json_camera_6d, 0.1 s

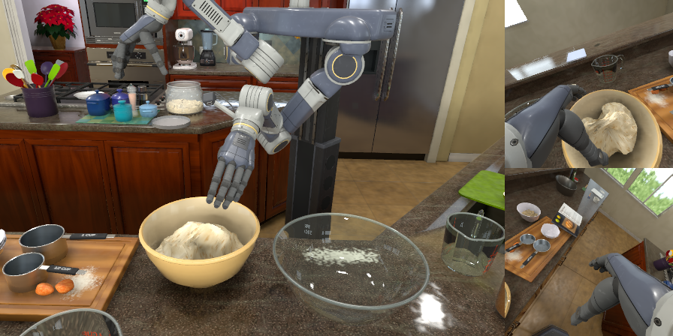R -283 -243 911, 8 95 31, -100 7 3, 96, tips 15 -12 123, 21 106 124, 4 106 125, -13 107 122, -28 104 102. L -83 48 778, -40 89 23, -5 -27 96, 96, tips 15 21 118, 21 -115 119, 4 -115 120, -13 -116 117, -28 -111 98. Camera 1479, 2 -92 -40
{"right": {"position": [-0.283, -0.243, 0.911], "rotation": [-0.007, 0.312, -0.950, -0.997, 0.072, 0.031], "gripper": 0.096, "thumb": [0.015, -0.012, 0.123], "index": [0.021, 0.106, 0.124], "middle": [0.004, 0.106, 0.125], "ring": [-0.013, 0.107, 0.122], "little": [-0.028, 0.104, 0.102]}, "left": {"position": [-0.083, 0.048, 0.778], "rotation": [-0.914, -0.378, -0.148, -0.045, -0.268, 0.962], "gripper": 0.096, "thumb": [0.015, 0.021, 0.118], "index": [0.021, -0.115, 0.119], "middle": [0.004, -0.115, 0.120], "ring": [-0.013, -0.116, 0.117], "little": [-0.028, -0.111, 0.098]}}

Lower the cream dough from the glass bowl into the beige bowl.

{"right": {"position": [-0.282, -0.244, 0.911], "rotation": [-0.007, 0.311, -0.950, -0.997, 0.071, 0.030], "gripper": 0.096, "thumb": [0.015, -0.012, 0.123], "index": [0.021, 0.106, 0.124], "middle": [0.004, 0.106, 0.125], "ring": [-0.013, 0.107, 0.122], "little": [-0.028, 0.104, 0.102]}, "left": {"position": [-0.066, 0.010, 0.781], "rotation": [-0.914, -0.377, -0.147, -0.043, -0.270, 0.962], "gripper": 0.096, "thumb": [0.015, 0.024, 0.117], "index": [0.021, -0.119, 0.117], "middle": [0.004, -0.119, 0.118], "ring": [-0.013, -0.119, 0.114], "little": [-0.028, -0.115, 0.094]}}
